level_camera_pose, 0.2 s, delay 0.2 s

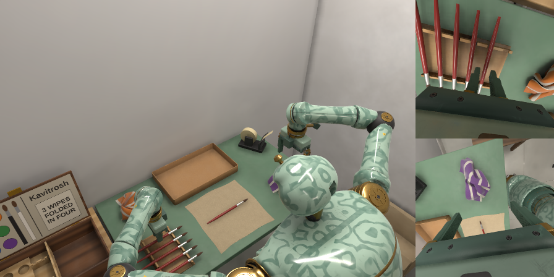R 293 886 945, -1 100 0, 58 0 -82, 110. L -221 1037 709, 1 100 1, -58 0 82, 22. Base. Camera 1087, -2 64 77, 100 4 0
R573722486499600500558500418110 L445759427501600501442500582022 B500500500

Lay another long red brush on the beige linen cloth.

L445760427501600501442500582022
